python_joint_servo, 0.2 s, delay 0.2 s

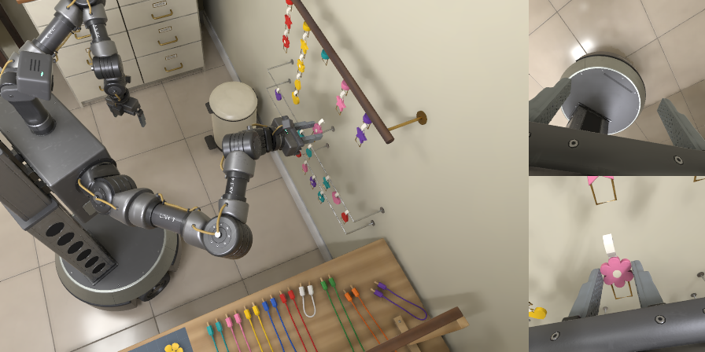R joints 136 70 -114 115 -63 -44 -39, 606 -530 1066, 90 -36 -26, -36 -93 2, 37. L joints 114 10 -117 141 -58 -1 -122, 330 121 745, 0 0 -100, 39 -92 0, 110. Torso joints 528. Base. Camera -25 -883 2085, 36 30 -88, 70 -71 4
right.servo_j([2.375, 1.226, -1.982, 2.014, -1.095, -0.765, -0.688])
right.gripper.move(0.037)
left.servo_j([1.995, 0.171, -2.041, 2.459, -1.004, -0.015, -2.129])
left.gripper.move(0.110)
torso.move(0.528)
base.move(0.000, 0.000, 0.000)

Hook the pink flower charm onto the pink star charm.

right.servo_j([2.269, 1.288, -1.988, 1.991, -0.680, -0.934, -1.001])
base.move(0.000, 0.000, 0.001)
